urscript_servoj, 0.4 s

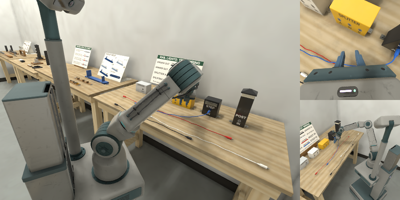R joints 29 43 65 96 -32 40 -18, 621 215 89, 26 42 -87, 85 -52 0, 32. Torso joints 418. Base. Camera -31 -499 519, 43 80 -41, 89 -45 5
servoj([0.5142, 0.7483, 1.1347, 1.6809, -0.5624, 0.6977, -0.3198])
rq_move(181)
set_torso([0.418])
set_base([0.000, 0.000, 0.0000])

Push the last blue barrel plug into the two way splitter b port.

servoj([0.4624, 0.7851, 1.2411, 1.7417, -0.5559, 0.7407, -0.4751])
set_base([0.000, 0.000, 0.0002])
